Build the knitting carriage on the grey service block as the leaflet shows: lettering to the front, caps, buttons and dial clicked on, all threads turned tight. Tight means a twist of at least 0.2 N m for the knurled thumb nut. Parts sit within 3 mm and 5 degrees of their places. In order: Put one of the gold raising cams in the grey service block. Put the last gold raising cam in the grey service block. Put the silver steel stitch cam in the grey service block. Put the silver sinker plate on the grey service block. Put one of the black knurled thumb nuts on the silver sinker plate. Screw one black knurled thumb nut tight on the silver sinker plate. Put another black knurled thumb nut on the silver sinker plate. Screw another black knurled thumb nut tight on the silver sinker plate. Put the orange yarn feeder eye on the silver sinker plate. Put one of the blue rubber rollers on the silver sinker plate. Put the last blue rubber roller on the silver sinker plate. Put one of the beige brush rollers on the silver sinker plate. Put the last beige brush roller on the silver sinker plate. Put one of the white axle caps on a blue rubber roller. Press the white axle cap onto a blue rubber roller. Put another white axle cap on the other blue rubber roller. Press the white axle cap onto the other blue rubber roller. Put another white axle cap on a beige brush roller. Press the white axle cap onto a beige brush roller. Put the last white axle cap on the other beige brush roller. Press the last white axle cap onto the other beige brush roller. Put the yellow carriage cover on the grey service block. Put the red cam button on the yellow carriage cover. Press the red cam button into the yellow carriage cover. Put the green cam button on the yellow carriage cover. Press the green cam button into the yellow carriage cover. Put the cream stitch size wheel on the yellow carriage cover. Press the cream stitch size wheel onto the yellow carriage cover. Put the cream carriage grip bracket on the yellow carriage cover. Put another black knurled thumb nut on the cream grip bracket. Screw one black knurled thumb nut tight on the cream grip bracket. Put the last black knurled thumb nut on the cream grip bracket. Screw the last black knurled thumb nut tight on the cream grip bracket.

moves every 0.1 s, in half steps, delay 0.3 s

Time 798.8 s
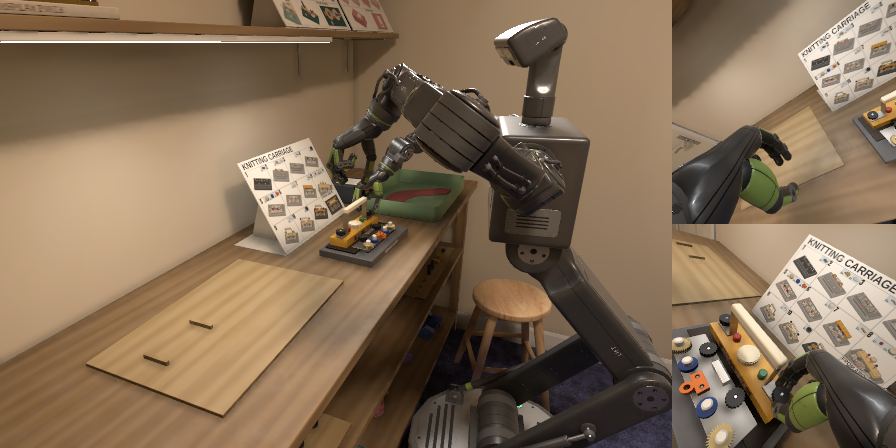C522 R524627590500598479400500500017t516531624i523563625m506564625r490540562l479539556e613563638 L509568485500600500596500472031t515477624i524431625m506430625r490460566l479461560e542529402

Rt502529488i498484495m500485494r500501497l500501498
Rt502527489i497486495m500487494l500501498
R502498499500516500500t501524491i498487496m500488495
R503498498500540500500t501522492i498488496m500489495r499501498l500501499
R503498498500556500500t501521493i498489497m500489496l500501499
R503498498500560500500t503520493r499501499
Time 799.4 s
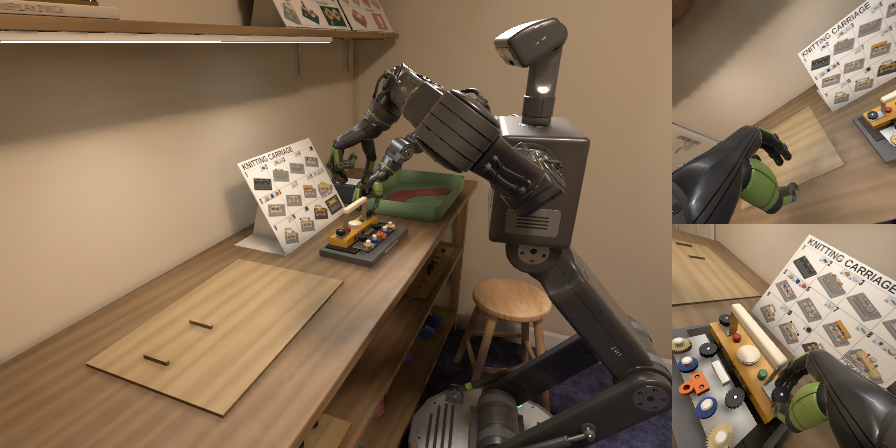C522 R523627590500598479400500500018t516531624i524563625m506564625r490541558l479540553e613563638 L509568485500600500596500472031t515477624i524431625m506430625r490460566l479461560e542529402

R504498500498562501500i498490496m499488495r500502499l500501499
R503498501498562501500t506520493m499487495e453502490
R503498501499562498500
R504498500499562498500t507524491i498488496m500486494
R504498500500562500500t507527489i497487495m500485493
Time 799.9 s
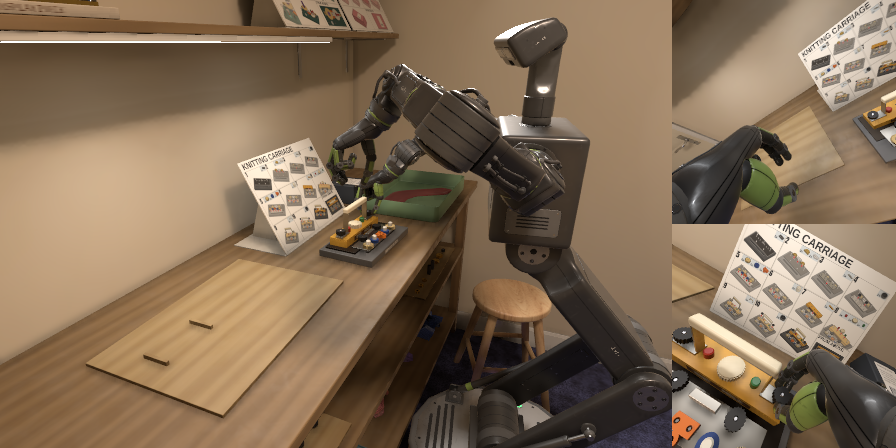C522 R523626590490598482411500546018t512531624i524563626m506566626r490542556l478541551e608565637 L509568485500600500596500472031t515477624i524431625m506430625r490460566l479461560e542529402

R503498498500562500500t507528489i497486495m500484493
R504496500500546500500t508528489m499484493e449500478
R503496501502522499500
Rt511527489i497487495
Rt512526490i497488496
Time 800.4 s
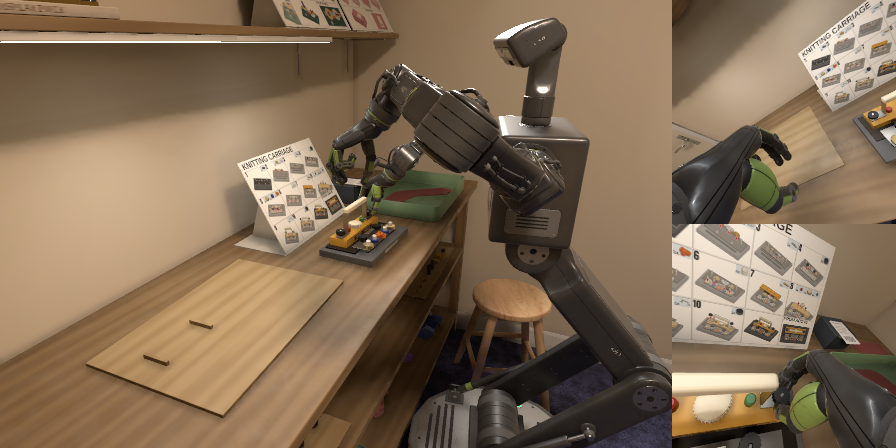C522 R523626590481598489451500587017t511531623i524562625m507565626r490543555l478542551e592567632 L509568485501600500596499472031t515477624i524431625m506430625r490460566l479461560e542529402

Rt511524491i497489496m498485493
Rt505512497i498495498m499493497
Rt499500500i500499500m501500500
Rt499498500i500502500m501503500
Rt500496500i500504500m501504500
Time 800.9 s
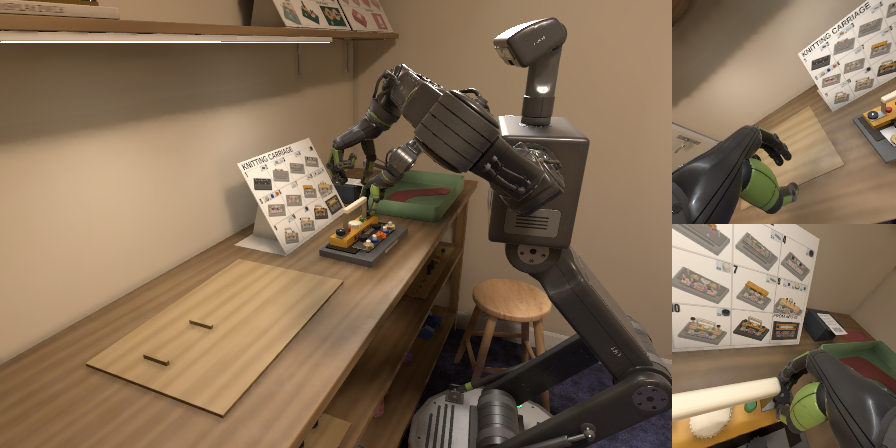C522 R523626590481598492459499591017t511531624i524562625m507565626r490543555l478542551e589566631 L509568485500600500596500472031t515477624i524431625m506430625r490460566l479461560e542529402

Rt502495500i500506500m500505500r500498502l500499502
Rt504495500i499506500m499502500r500499504l500499503
Rt504497500i499503500r500498507l501498506
Rl501499504
R502500499500480500500r500500504
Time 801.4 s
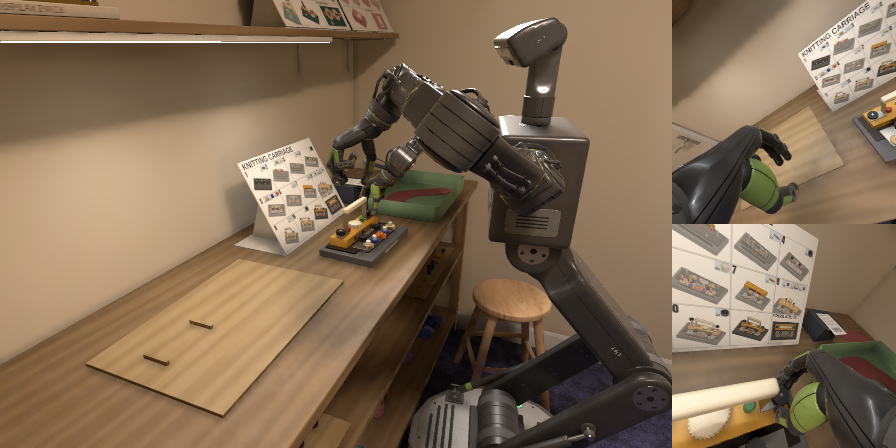C522 R523626590481598492459499591026t511527624i524566625m507570626r490543556l478542551e589566631 L509568485500600500596500472031t515477624i524431625m506430625r490460566l479461560e542529402

R503500501500448500500r500500502l500500502
R502498503500428500500r500500502
R502496503500422500500
R501496502500420500500r500500502l500500502
R498496501499420503500r500499501e561488514
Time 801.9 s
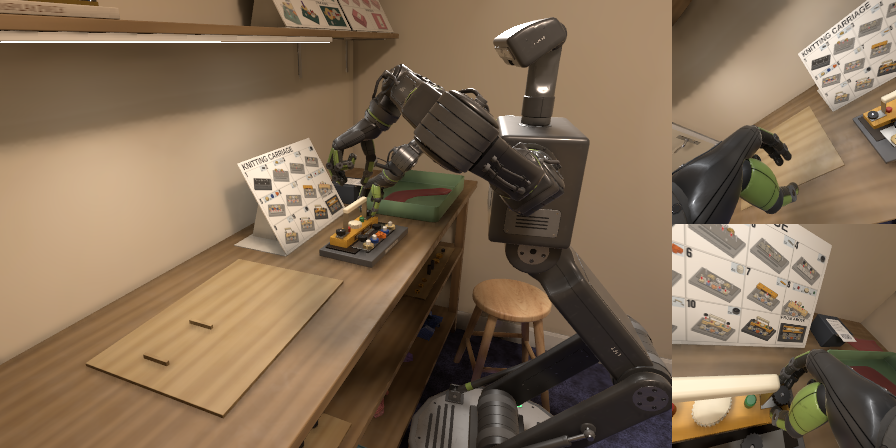C522 R523627590483598489444500583031t514524624i524570625m506570626r490541563l478540556e594566633 L509568485501600500596499472031t515477624i524431625m506430625r490460566l479461560e542529402

R498496501499440503500r500499501
R500494500499472503500r500499501l501499501
hold
R500498500
Rm500498499
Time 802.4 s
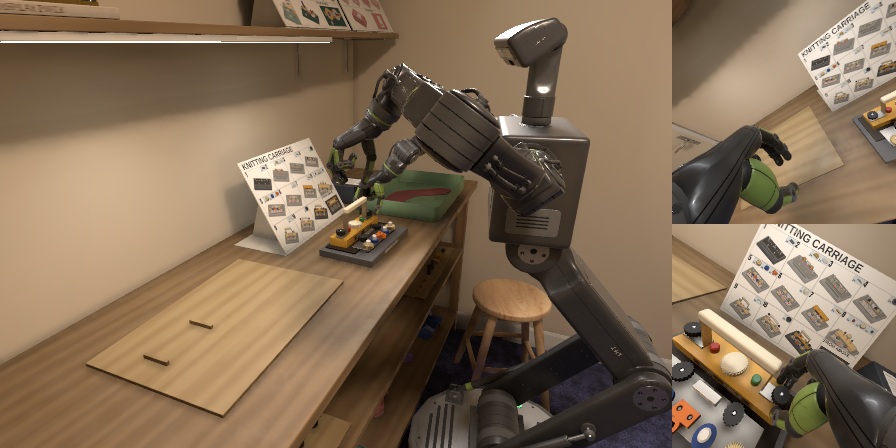C522 R523627590494598480404500529031t514524624i524570625m506570626r490540565l478540559e611564638 L509568485500600500596500472031t515477624i524431625m506430625r490460566l479461560e542529402

R502498499t501509500i500496500m500494499
Rt501509501m500495500
Rt500503500i500496500m500496500
Rt500497500i500496500m500501500
Ri500495500
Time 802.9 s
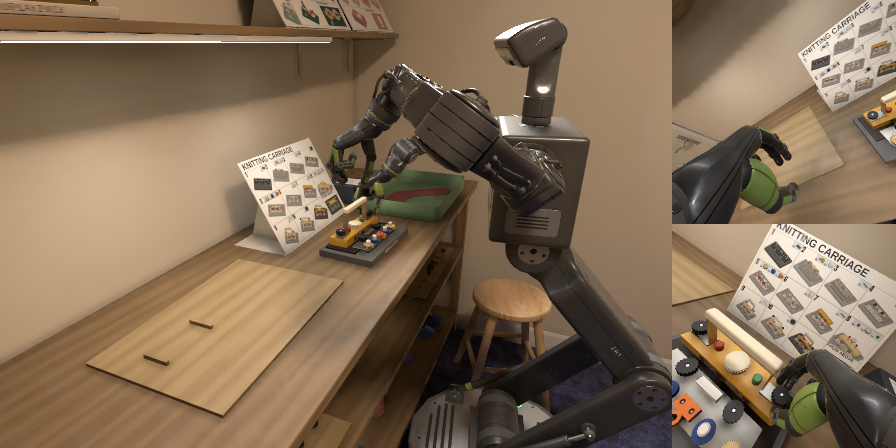C522 R523626590494598480403500526025t515527624i524568625m506567625r490540566l479539560e612564638 L509568485500600500596500472031t515477624i524431625m506430625r490460566l479461560e542529402

Rt500501500i500500499m500499500
Rt501518495i499493497m500491497r500500498l500500498
Rt503532488i498487495m499484494r500500497l500500497
Ri498486496l501500497
Rr500500497l501501497
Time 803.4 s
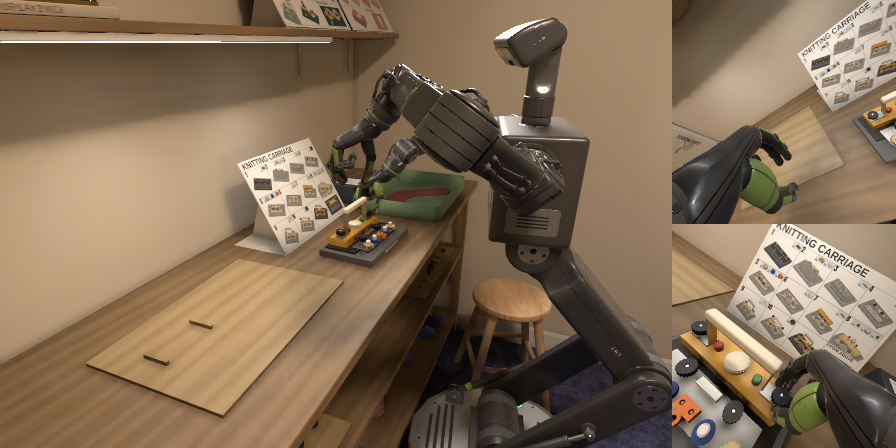C522 R523626590494598480403500526023t515527624i524564625m506566625r490540566l479539560e612564638 L509568485501600500596499472031t515477624i524431625m506430625r490460566l479461560e542529402

Rt503528489i498486495m500486494r500500497
Rt503529488i498485495m500485494l500500498
Rr500500497l500500498
Rl500500498
hold
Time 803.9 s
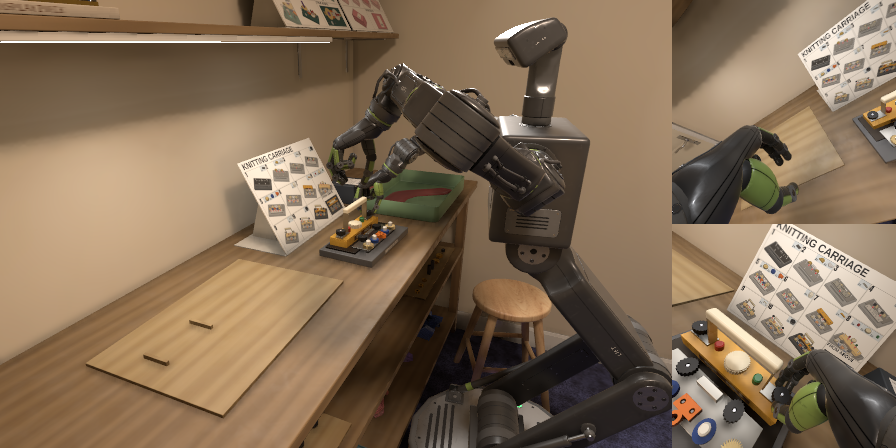C522 R523627590494598480403500526018t516531624i525563625m505564625r490540561l479539555e612564638 L509568485500600500596500472031t515477624i524431625m506430625r490460566l479461560e542529402

Rt502529488i497487495m501487494r500501498l500501498
R502498499500510500500
R502498499500528500500t502528489r500501498l500501498
R503498498500540500500t502529488i497486495r499501498l500501499
R503498498500542500500t504530488m499485494l500501499
R502498499500542500500
R503498501500544500500t508529488m499483493r500502499
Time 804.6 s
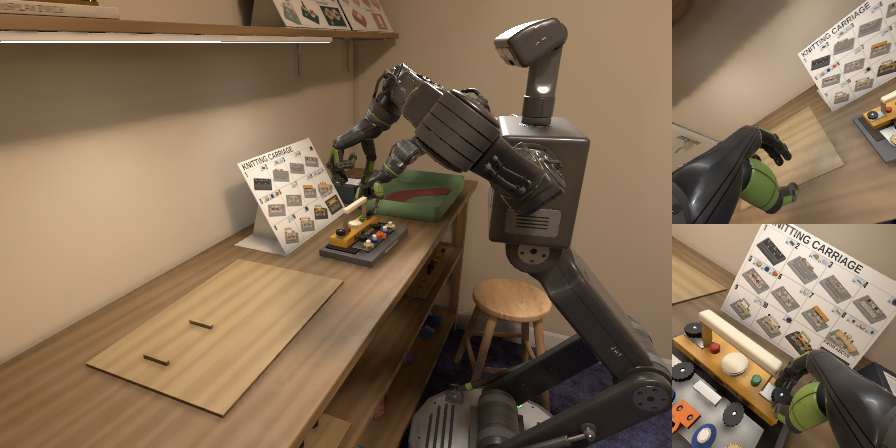C522 R523627590492598481406500535018t514531624i524563625m506564625r490541558l479541552e610564637 L509568485500600500596500472031t515477624i524431625m506430625r490460566l479461560e542529402

R504498503500544500500e457496489
R504498503499544498500t512528489m499483492
R504498503499544498500
R505498502500544500500t514526490i498489496
R505498502500532500500
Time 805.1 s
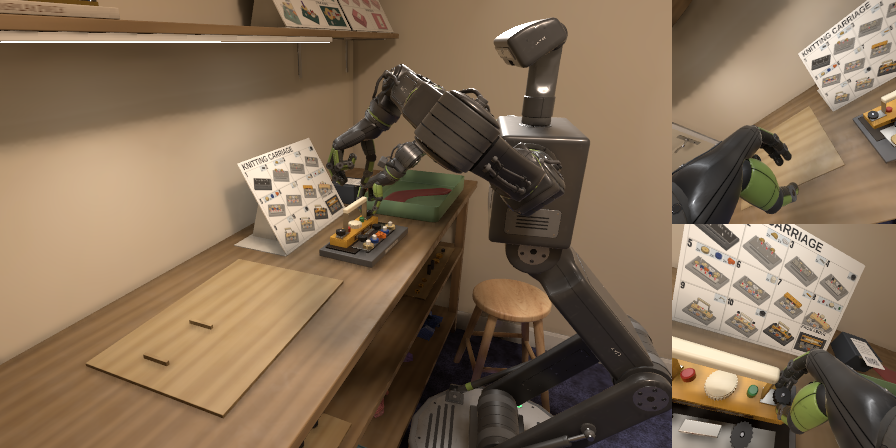C522 R523626590485598485427499569017t508532623i524562624m507566626r490543556l478542551e601565635 L509568485501600500596499472031t515477624i524431625m506430625r490460566l479461560e542529402

R504498503499516498500
Rt516526490m498484492
hold
Rt515524491i497490496m499485493
Rt507512497i498495498m500493497
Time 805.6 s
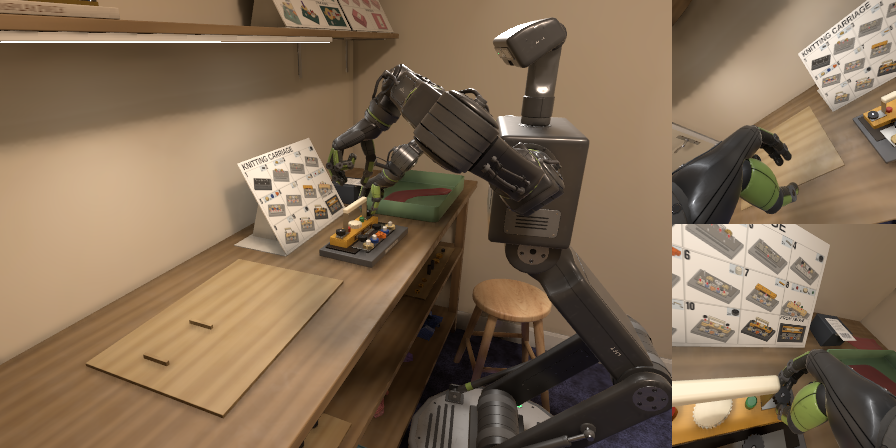C522 R523626590481598490451500587017t508532623i524561624m507566626r490543556l478542551e592566632 L509568485501600500596499472031t515477624i524431625m506430625r490460566l479461560e542529402

R504498503t499500500i500500499m501501501
Rt499498500i500502500m500503501
Rt499496500i500504500m500504500
Rt500496499i500504500m500504499
Rt500497500m500502500
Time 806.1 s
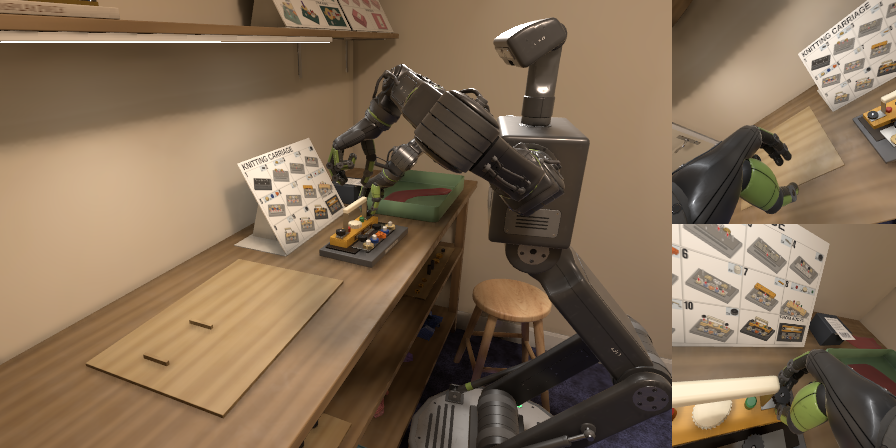C522 R523626590482598490451500587018t509531623i525562625m506566625r490543556l478542551e592566632 L509568485500600500596500472031t515477624i524431625m506430625r490460566l479461560e542529402

Rt502497500r500499502l500499501
Rt504498501i499501501m500499500r500498504l500499504
R502500499500474500500t505499501i499501501l500499503
R500500500502436499500t504499501i499501501r500499506l501499505
R501498502503412501500t503500501i500501500l500500503e587488529
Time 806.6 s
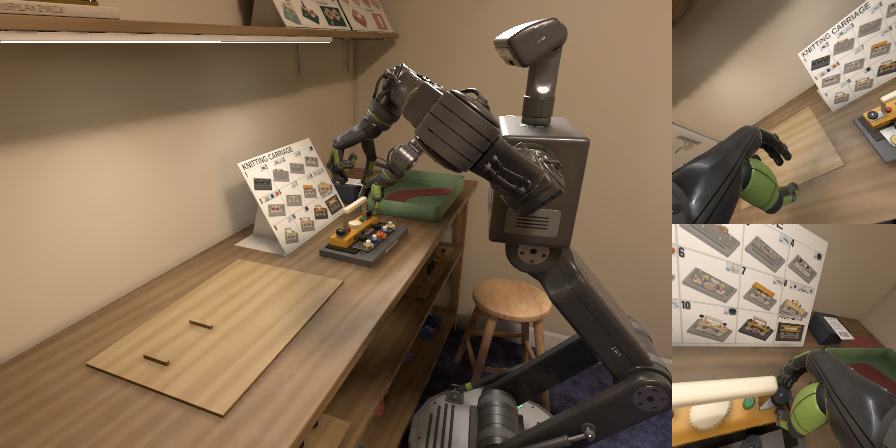C522 R523626590482598490452500588028t508526623i525567624m506570626r490543556l478542551e592566632 L509568485500600500596500472031t515477624i524431625m506430625r490460566l479461560e542529402

R501496502501404502500i500501500r500500504l500500503
R501494502499430503500r500500502l500500502
R499494503499468503500t501500500r500500502
R500496500499492503500r500500502
R501498497l501500501
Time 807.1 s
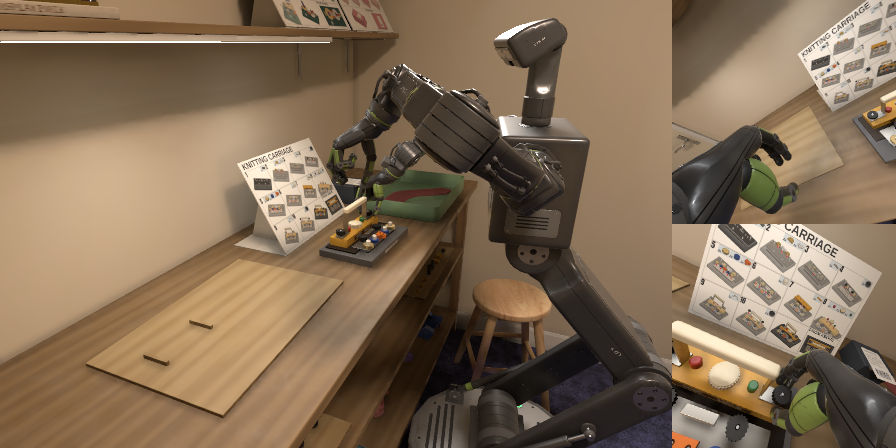C522 R524627590491598482412501548030t514524624i524569625m506570625r490541563l478540557e607565637 L509568485500600500596500472031t515477624i524431625m506430625r490460566l479461560e542530402

hold
R502498499500500500500l500499501
Rl500499501
Rt500506500i500495500m500495500
hold
R502498499i500495500m500495500
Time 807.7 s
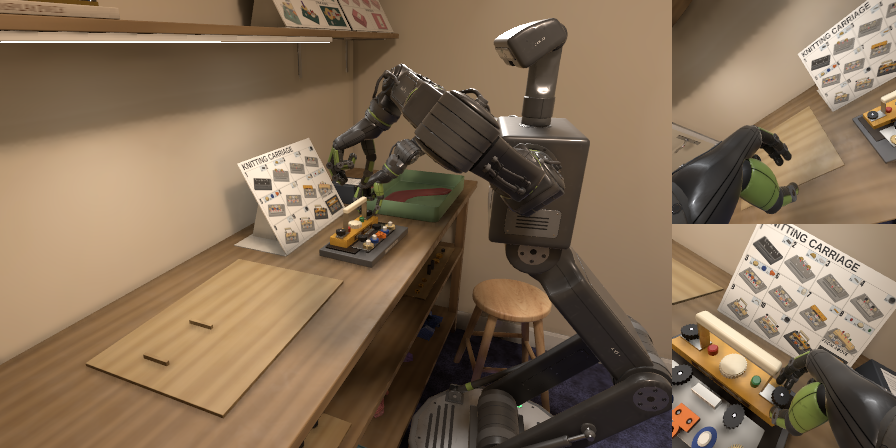C522 R523627590492598481406500535030t515524625i524569625m506570625r490541566l478539559e611564637 L509568485500600500596500472031t515477624i524431625m506430625r490460566l479461560e542530402

Rt500500499i500495500m500495500
Rt502517495i499492498m500492497r500500499l501500499
Rt504532487i497485494m499486493r500500497l501500497
Rt505540481i497482492m499482490
Rt505538482i497483493m499483491r500500497l501500497
Rr500500497l501500497
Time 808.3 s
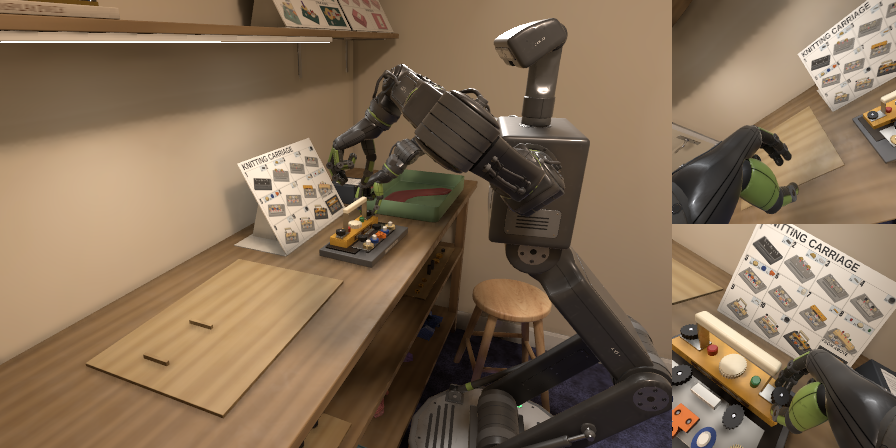C522 R523626590492598481406500535020t515528624i524563626m506564626r490541566l479539560e611564637 L509568485500600500596500472031t515477624i524431625m506430625r490460566l479461560e542530402

R502496499500500500500t505536483
Rt505534485i497484494m499483493r500500497l500500498
Rt505532486i497485494m499484493r500500497l500500498
R502498499500504500500t505530488i498486495m500486494l500500498
R502498499500520500500t504528489i498487495r500501497l500501498
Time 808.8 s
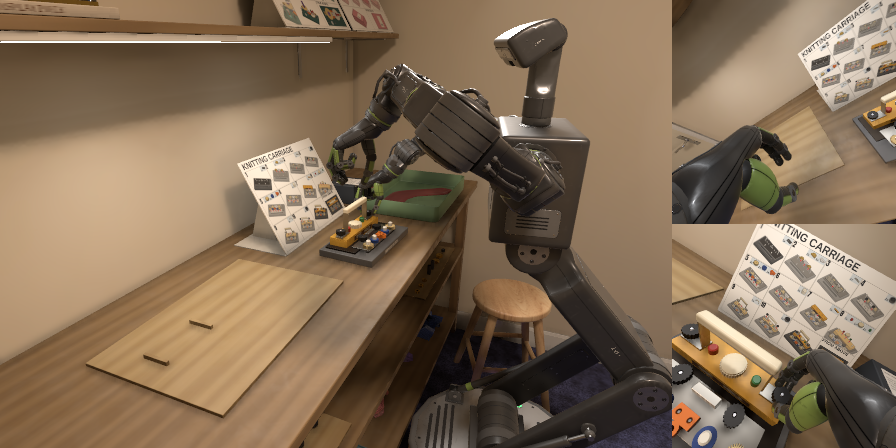C522 R523627590493598480406500534017t514531624i524562625m506564625r490540561l480539555e611564637 L509568485500600500596500472031t515477624i524431625m506430625r490460566l479461560e542530402

R502498499500536500500t504527490i498487496m500487495
R502498499500542500500t505526491i497488496
R503498501500544500500t507525491i497489496r499501499l500501499e460498490
R503498501500544500500t508524492m500487494
R504498503500544500500t508523492i498491497r499501499l500501499
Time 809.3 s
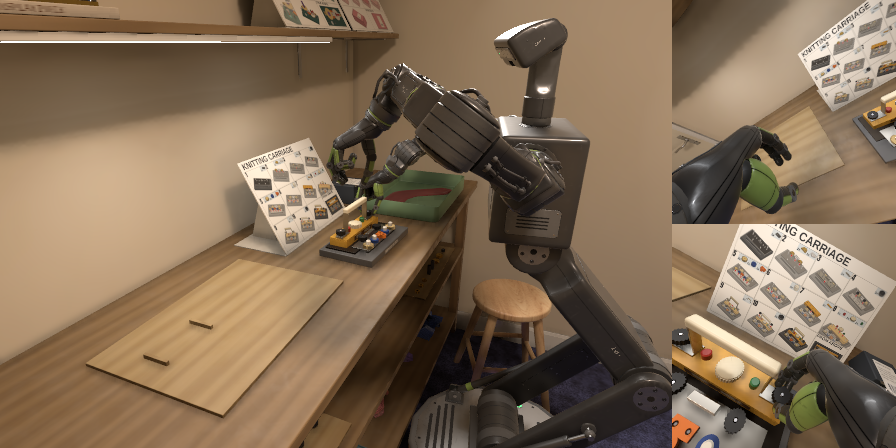C522 R523627590490598482412500547018t512530624i524562625m506565625r490541557l479540552e608565637 L509568485500600500596500472031t515477624i524431625m506430625r490460566l479461560e542530402

R506498503499544498500r500502499
R506498503499544498500t509524492m498485493l500501500
R505498502500544500500t509525491i498490496m498484493
R505498502502540499500t510525491i498489496
R504498503501526497500t512525491
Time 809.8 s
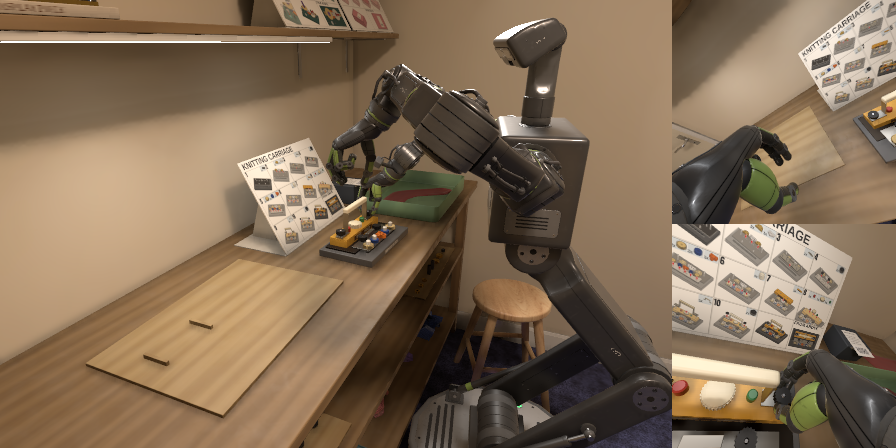C522 R523626590483598487436500577018t511531624i524562625m507566626r490542556l478541551e597566634 L509568485501600500596499472031t515477624i524431625m506430625r490460566l479461560e542529402

Ri497489496e487494493
R505498504500502500500t514526490
hold
Rt515526490
Rt511518495i498492498m500489496
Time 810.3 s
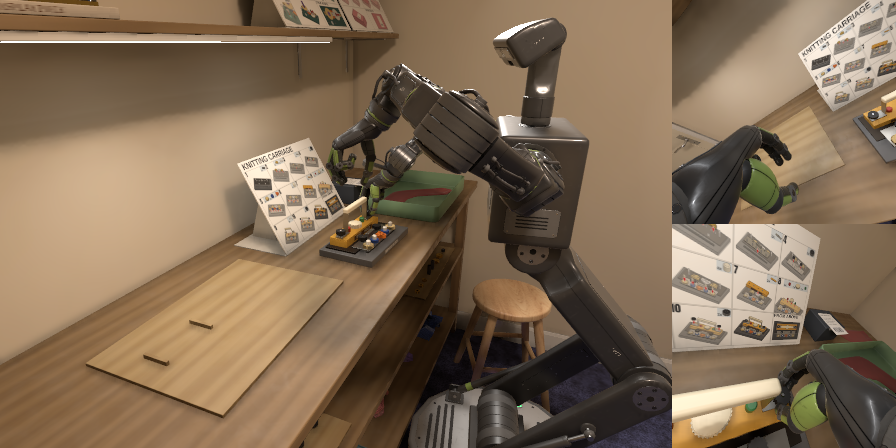C522 R523626590481598492459500591017t509531623i525561625m506566625r490543556l478542551e589567631 L509568485501600500596500472031t515477624i524431625m506430625r490460566l479461560e542529402

Rt503505499i499498499m500497499
Rt500499500i500501500m500501500
Rt500497500i500503500m499503500
R505500502t501496500i500505500m500505500
Rm500504500
Rm500501500
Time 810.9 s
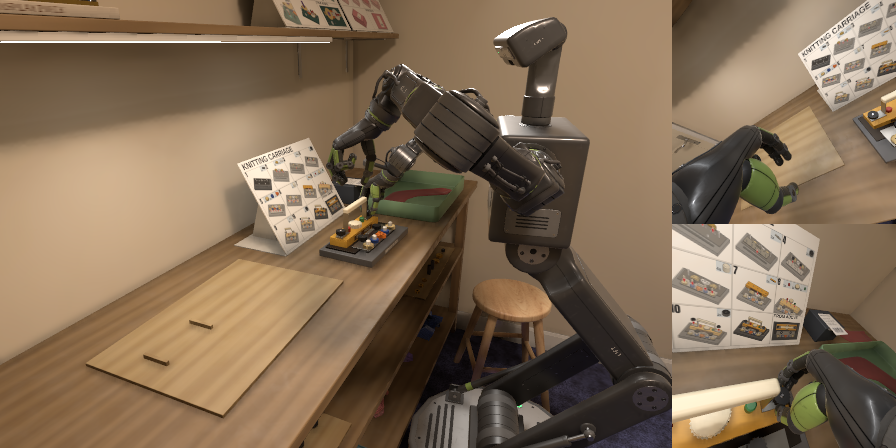C522 R523626590481598492459500591021t508529624i525563625m506567626r490543556l478542551e589566631 L509568485501600500596500472031t515477624i524431625m506430625r490460566l479461560e542529402

Rt502498500i500502500r500498503l501498502
R499498498500492500500t504498501i499502500r500499503l500499503
R500498500500460500500t504499501r500498506l501498506
R501498502500430500500t503499501r500499503l500500504
R502498503500416500500t502500500r500497504l500500502
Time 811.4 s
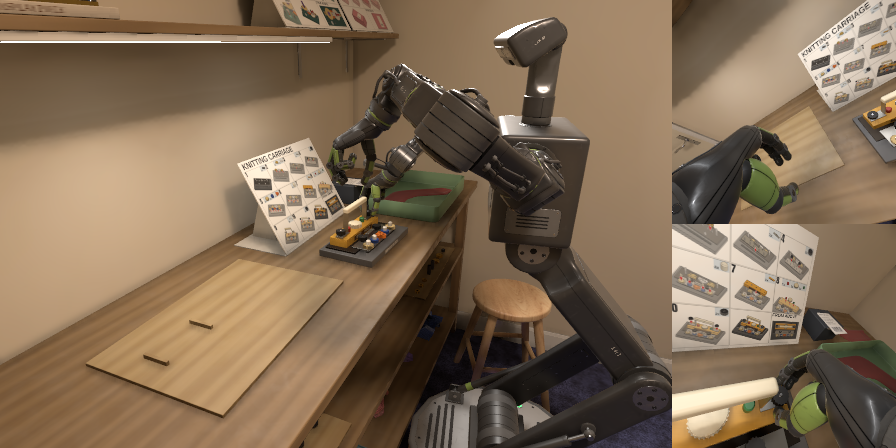C522 R523626590481598492459500591028t510525624i525568625m506570625r490542557l478541552e589566631 L509568485500600500596500472031t515477624i524431625m506430625r490460566l479461560e542529402

R501496502501412502500r500498503l500500502e582488523
R501496502501412502500r500499503
R498496501501422502500
R498496501499452503500r500501502l500500501
hold
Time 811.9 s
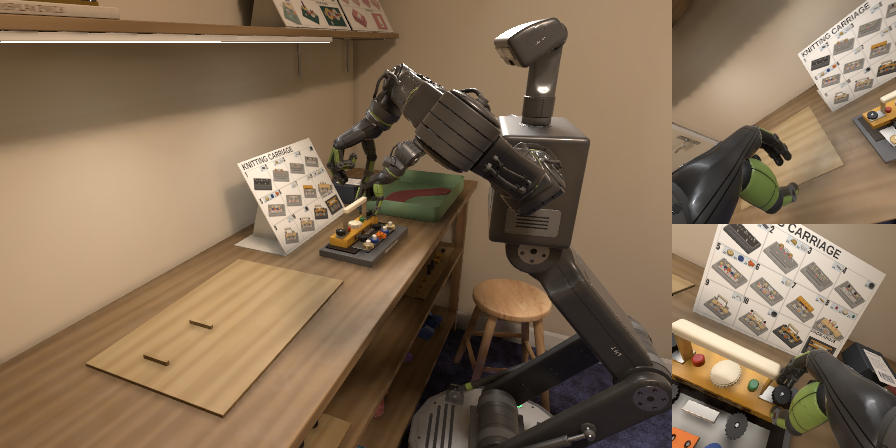C522 R524627590491598482411501546030t514524624i524569625m506570625r490539563l478540557e606565637 L509568485500600500596500472031t515477624i524431625m506430625r490460566l479461560e542529402

hold
Rl501499501
Rt501505500i500496500m500495500
hold
R502498499500498500500i500496500m501495500
Rt500504500i500496500m501495500
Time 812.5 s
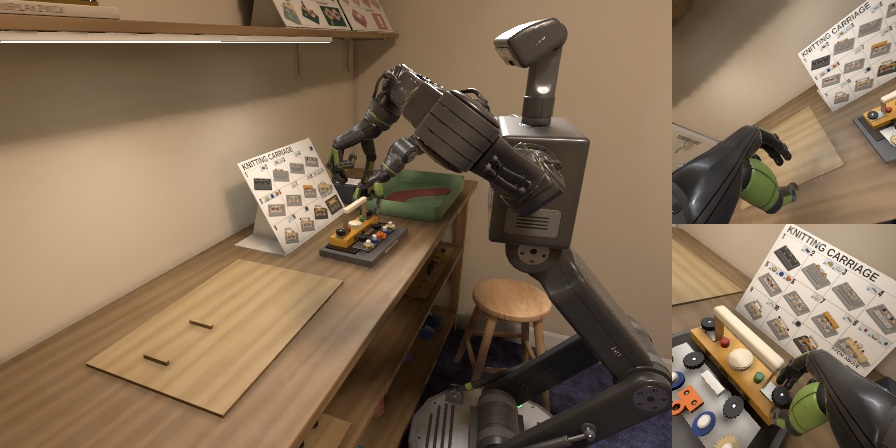C522 R523627590496598480402500518030t514524624i524569625m506570625r490540566l479539559e612564638 L509568485500600500596500472031t515477624i524431625m506430625r490460566l479461560e542529402

Rt500499500i500496500m500499499
Rt500507498i500497499m500495498
Rt502523492i498491497m499488495r500500498l500500498
Rt504535485i497485494m499483492r500500497
Rt503529489i498488496m499486494l501500497
Ri498487496m500485494r500500497
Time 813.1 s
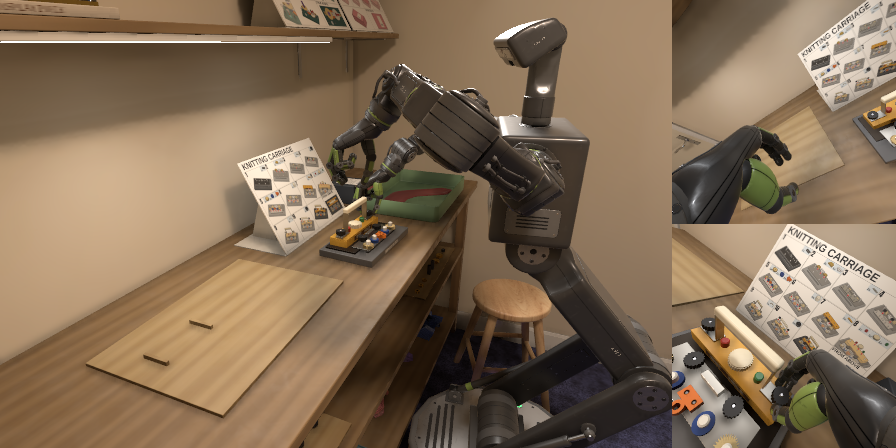C522 R523627590497598480401500517020t515529624i524564625m506565625r490540566l479539559e613564638 L509568485501600500596499472031t515477624i524431625m506430625r490460566l479461560e542529402

Rr500500497l501501497
Rt502527490m500486495
Rt502525491i499488496m499487495r500500497l500500498
Rt502524491i499489496l500500498
R502496499500504500500t502522492i499490497m499488495r500501497l500500498
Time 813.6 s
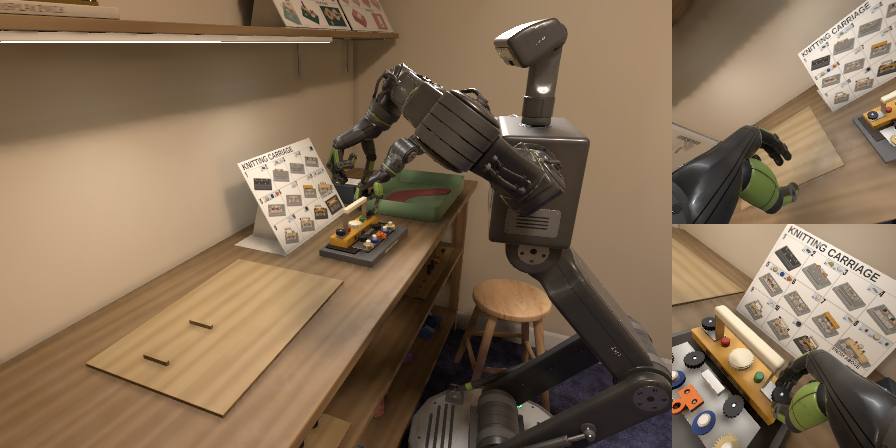C522 R523627590497598480401500517018t516530624i523563625m507564625r490540561l479540555e613564638 L509568485500600500596500472031t515477624i524431625m506430625r490460566l479461560e542529402

R502496499500518500500t501521493i498491497m500489496l500501498
R503496498500534500500t501520493
R503498498500542500500r499501498l500501499
R502498499500542500500t504519494i498492497l500501499e473498497
R503498501500542500500t506521493i498491497m499487494
R503498501500544500500t508524491i498490496m499485493r500502499
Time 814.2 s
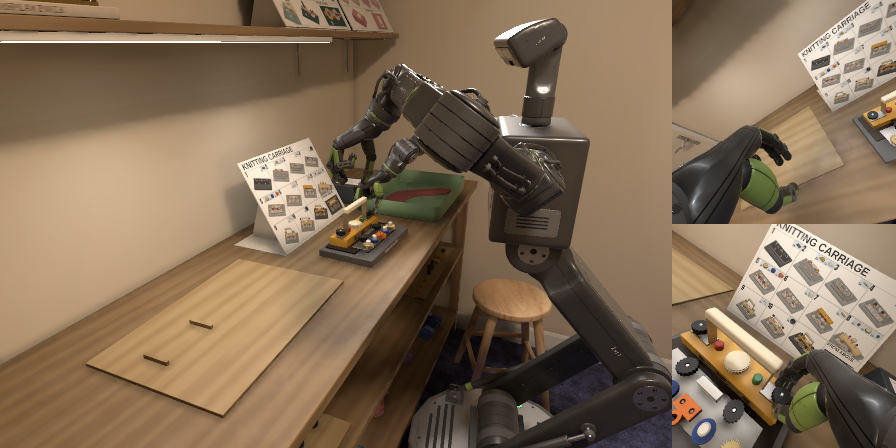C522 R523627590494598480405500530018t513530624i524563625m506565626r490541558l479540552e611564638 L509568485500600500596500472031t515477624i524431625m506430625r490460566l479461560e542529402

R503498501500544500500t510526490i498489496m498483492
R504498503500544500500t512527490i498489496
R504498503500544500500t515527489m498482491
R504498503500542500500t516527489
R504498503499528498500e468496488
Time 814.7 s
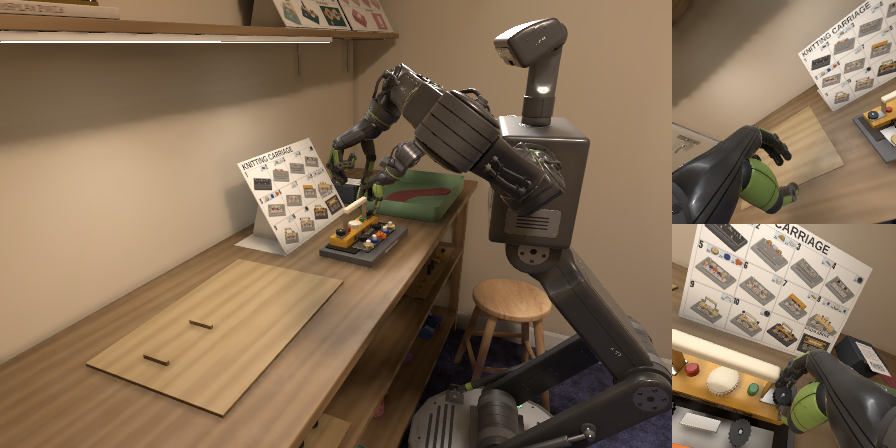C522 R523627590486598484423500564017t507531623i524561624m507566626r490543556l478541551e602565636 L509568485501600500596500472031t515477624i524431625m506430625r490460566l479461560e542529402

Rt517527490i497487496m500485494
hold
Rt518527490i496486495
Rt514520493i497490496m499489495
Rt505507499i499496499m500496499
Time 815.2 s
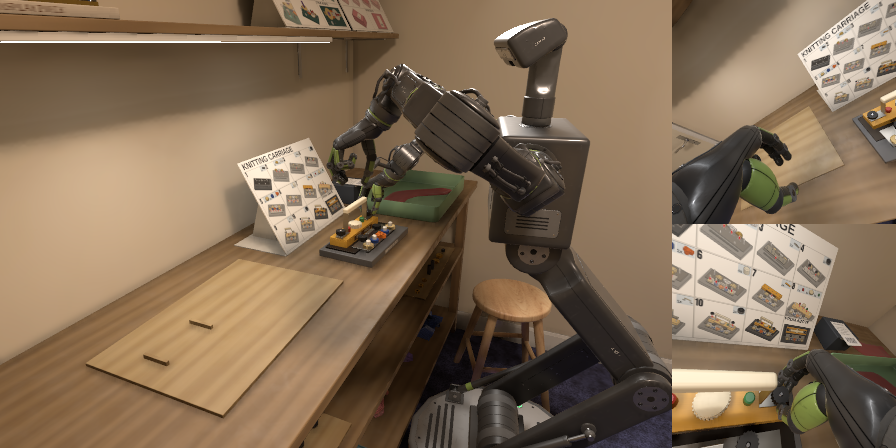C522 R524627590483598488444500583016t508532623i525563625m506563625r490543556l478541551e595565633 L509568485500600500596500472031t515477624i524431625m506430625r490460566l479461560e542530402

Rt499499500i501501500m500501500
Rt500498500i501503500m500503500
Rt501496500i500506500m500505500
Rt505494500i499507500m500507499r500498504l500500503
Rt508494501i499504500m500504500r500499504l500499503
Rt506497501m500501500r500498507l501498506
R504494500i499500500l500499503
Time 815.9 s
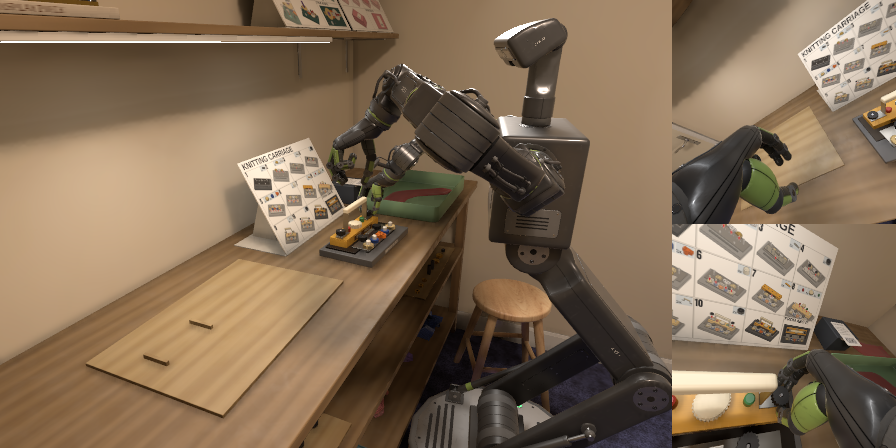C522 R523626590483598488444500583023t507528623i525566625m506566625r490543556l478541551e594565633 L509568485500600500596500472031t515477624i524431625m506430625r490460566l479461560e542530402

R504478500r500500504l500500503
R502462499r500500502l500500502
R502454499r500500502
R502456499
R502472499r500500502l500500501
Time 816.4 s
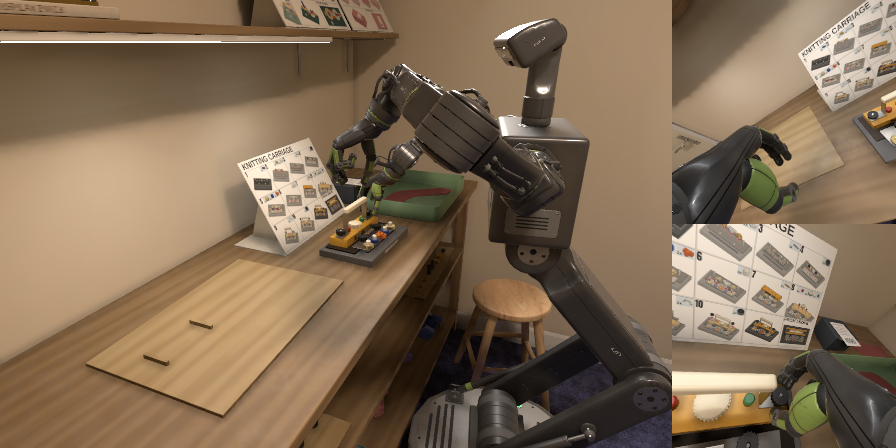C522 R523625590483598488444500583031t514523624i524570625m506570625r490541563l478540557e595565633 L509568485500600500596499472031t515477624i524431625m506430625r490460566l479461560e542530402

R502488499
hold
hold
R502464499t501494500i500506500m500507500l501499501
R502430499t501482500i500518500m500518500
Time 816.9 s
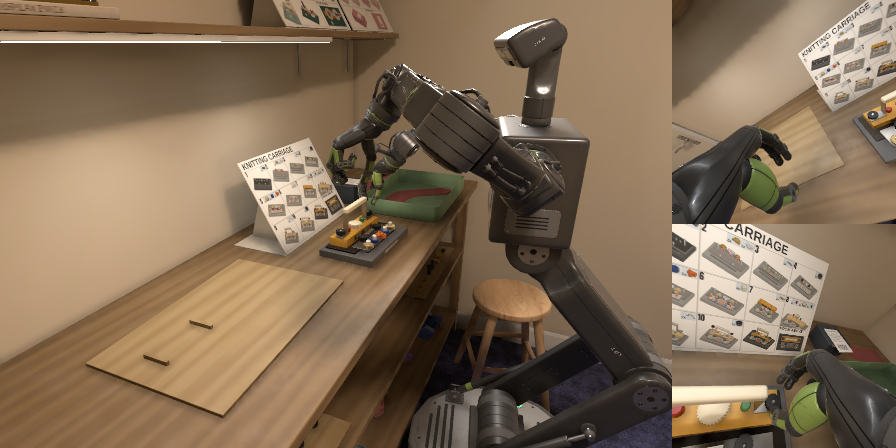C522 R524616590483598488444500583031t514523624i524570625m506570625r490541566l478540559e595562634 L509568485500600500596500472031t515477624i524431625m506430625r490460566l479461560e542530402

R504416500t501471500i500529500m500529500e506458499
R510416497t500470499i500529499m500530500
R529416491
R550420483
R572430478
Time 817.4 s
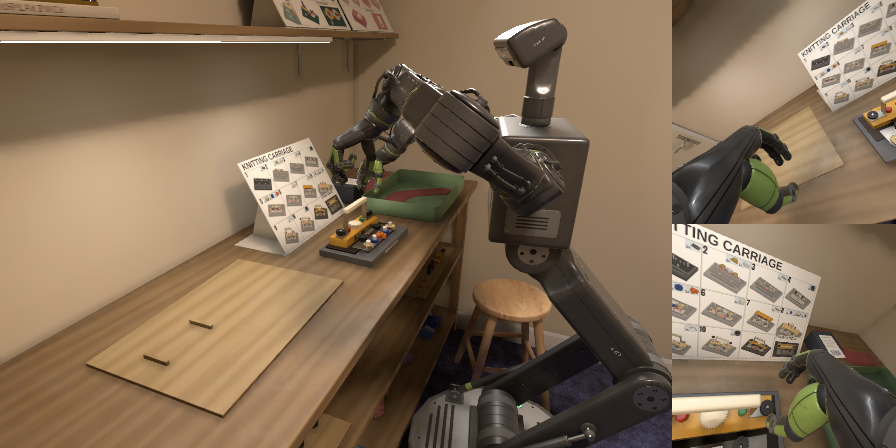C522 R524605590483598488444500583064t515508625i524587626m506587626r490541566l479539560e596556634 L509568485500600500596499472031t515477624i524431625m506430625r490460566l479461560e542529402

R580444476
R555468483
R519490494
hold
R500500500
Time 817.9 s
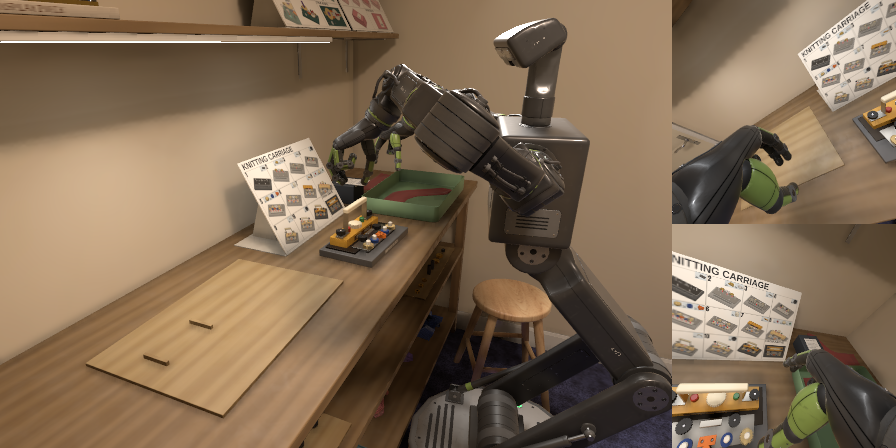C522 R538585586482598488444500583096t515488623i524605624m506607625r490541566l479539560e602549634 L509568485501600500596499472031t515477624i524431625m506430625r490460566l479461560e542529402

hold
hold
hold
hold
hold
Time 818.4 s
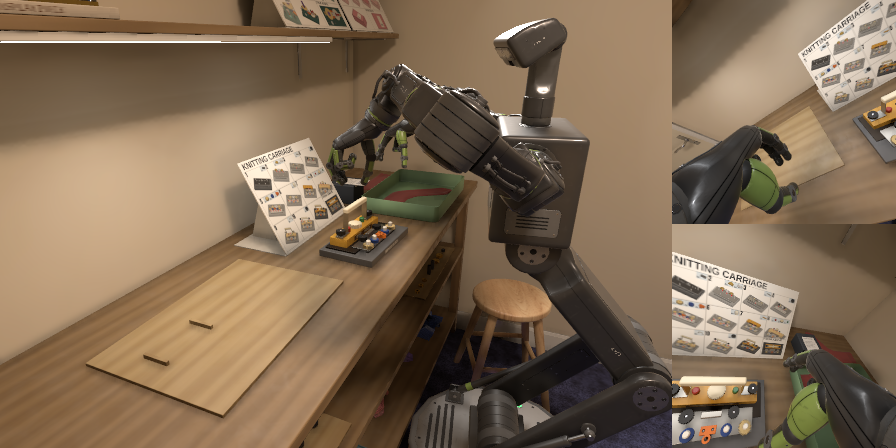C522 R540584585483598488444500583096t515488623i524605624m506607625r490541566l479539560e603548634 L509568485501600500596499472031t515477624i524431625m506430625r490460566l479461560e542529402

hold
hold
hold
hold
hold
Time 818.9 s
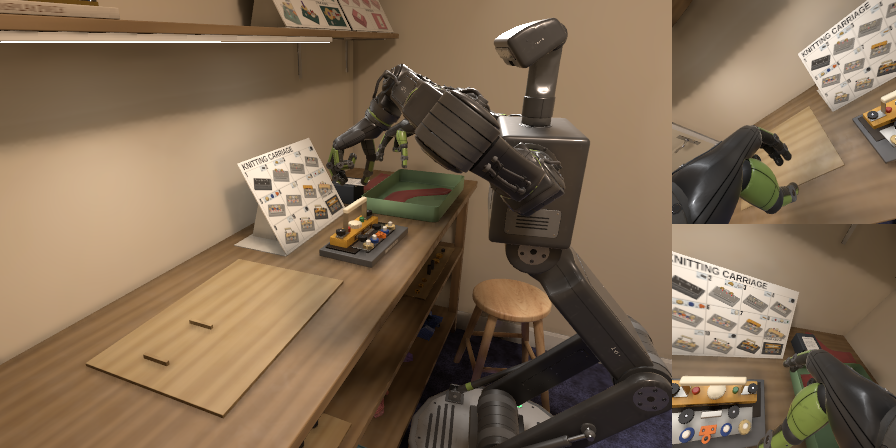C522 R540584585483598488444500583096t515488623i524605624m506607625r490541566l479539560e603548634 L509568485500600500596500472031t515477624i524431625m506430625r490460566l479461560e542529402

hold
